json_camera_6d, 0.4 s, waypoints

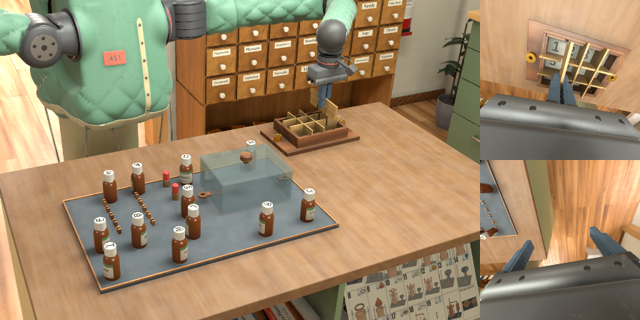R -597 -42 1191, -4 87 50, -83 25 -50, 110. L 246 -168 1831, -4 86 51, -87 21 -44, 3. Base. Camera 861, 4 -87 -50
{"right": {"position": [-0.597, -0.042, 1.191], "rotation": [0.558, 0.432, -0.709, -0.829, 0.253, -0.498], "gripper": 0.110}, "left": {"position": [0.246, -0.168, 1.831], "rotation": [0.483, 0.463, -0.743, -0.874, 0.213, -0.436], "gripper": 0.003}, "base": [0.000, 0.000, 0.000]}

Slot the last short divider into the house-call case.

{"right": {"position": [-0.597, -0.042, 1.191], "rotation": [0.558, 0.433, -0.709, -0.829, 0.253, -0.498], "gripper": 0.110}, "left": {"position": [0.247, -0.165, 1.834], "rotation": [0.462, 0.470, -0.752, -0.886, 0.202, -0.417], "gripper": 0.000}, "base": [0.000, 0.000, 0.000]}
